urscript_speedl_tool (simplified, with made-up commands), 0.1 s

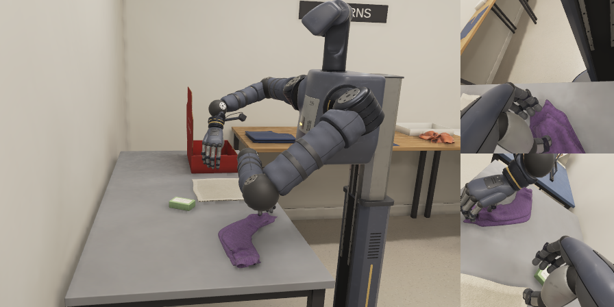R -37 434 1505, 0 100 0, -9 0 -100, 40, tips 15 19 124, 21 74 125, 4 75 126, -13 75 121, -28 76 110. L 141 555 1345, -5 100 -6, -67 -8 -74, 42, tips 15 -18 124, 21 -75 126, 4 -75 125, -12 -75 121, -28 -77 109. Base. Camera 586, 1 25 97, 100 -3 0

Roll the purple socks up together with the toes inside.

right: speedl(in_tool([0.000, 0.000, 0.000, 0.00, 0.00, 0.00]), a=5)
right: rq_move(148)
right: set_thumb([0.000, 0.000, 0.000])
right: set_index([0.000, 0.000, 0.000])
right: set_middle([0.000, 0.000, 0.000])
right: set_ring([0.000, 0.000, 0.000])
right: set_little([0.000, 0.000, 0.000])
left: speedl(in_tool([0.001, -0.004, 0.060, 0.00, 0.00, 0.00]), a=5)
left: rq_move(143)
left: set_thumb([0.000, 0.000, 0.000])
left: set_index([0.000, 0.000, 0.000])
left: set_middle([0.000, 0.000, 0.000])
left: set_ring([0.000, 0.000, 0.000])
left: set_little([0.000, 0.000, 0.000])
set_base([0.000, 0.000, 0.00])
